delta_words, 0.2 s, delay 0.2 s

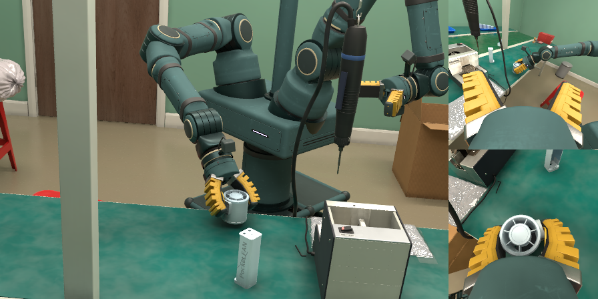R 63 572 1089, 40 65 -65, -85 0 -52, 55. L 342 375 1259, -87 14 -47, -48 -4 88, 87. Camera 615, 3 38 93, 100 -7 0

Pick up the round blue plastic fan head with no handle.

R left 24 down 9 away 5 ccw 10 close 10 L right 0 open 1
